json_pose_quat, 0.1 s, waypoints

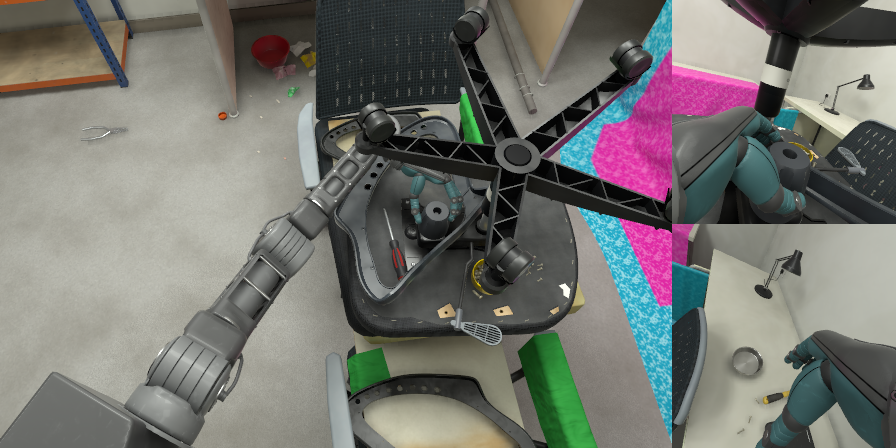R 548 18 1189, 0 0 -100, 100 0 0, 96, tips 15 -12 123, 21 106 124, 4 106 125, -13 107 122. L 252 796 909, 45 -69 -57, -89 -41 -21, 55, tips 16 -10 124, 21 -79 125, 4 -81 125, -13 -78 122. Base. Camera 340 200 1890, -25 43 -87, 89 46 -3
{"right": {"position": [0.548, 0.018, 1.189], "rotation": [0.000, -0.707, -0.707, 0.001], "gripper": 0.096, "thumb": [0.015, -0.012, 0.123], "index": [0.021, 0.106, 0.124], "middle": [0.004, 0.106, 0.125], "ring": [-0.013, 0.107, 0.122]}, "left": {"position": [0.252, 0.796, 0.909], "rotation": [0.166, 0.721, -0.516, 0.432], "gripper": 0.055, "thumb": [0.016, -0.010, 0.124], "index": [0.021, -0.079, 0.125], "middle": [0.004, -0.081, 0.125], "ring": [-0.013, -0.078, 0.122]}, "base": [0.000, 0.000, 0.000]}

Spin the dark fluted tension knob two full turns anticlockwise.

{"right": {"position": [0.548, 0.018, 1.190]}, "left": {"position": [0.253, 0.797, 0.909], "rotation": [0.165, 0.721, -0.515, 0.433], "gripper": 0.039, "thumb": [0.019, -0.056, 0.111], "index": [0.020, -0.057, 0.121], "middle": [0.004, -0.068, 0.122], "ring": [-0.012, -0.073, 0.121]}, "base": [0.000, 0.000, 0.001]}
